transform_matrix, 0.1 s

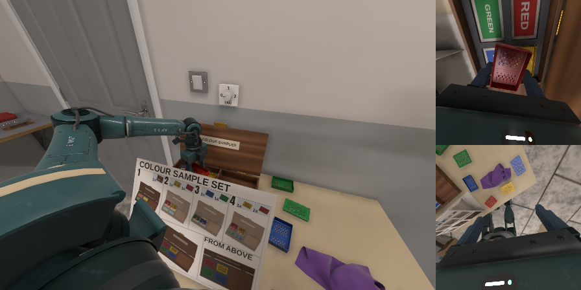R 365 -202 453, 0 0 -100, 0 -100 0, 110. L 404 436 106, 1 -1 -100, 100 6 1, 64. Base. Head 40 33. Camera 98 56 549, 64 54 -55, 64 -77 0
right matrix: 1.000 0.000 0.000 0.365 0.000 -1.000 0.002 -0.202 0.000 -0.002 -1.000 0.453; gripper: 0.110
left matrix: -0.056 0.998 0.006 0.404 0.998 0.056 -0.006 0.436 -0.006 0.005 -1.000 0.106; gripper: 0.064
base: 0.000 0.000 0.000
head: 0.699 0.577

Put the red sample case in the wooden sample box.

right matrix: 1.000 0.000 0.000 0.365 0.000 -1.000 0.001 -0.201 0.000 -0.001 -1.000 0.453
left matrix: -0.202 0.979 0.007 0.395 0.979 0.202 -0.006 0.494 -0.007 0.006 -1.000 0.096; gripper: 0.056
head: 0.696 0.576
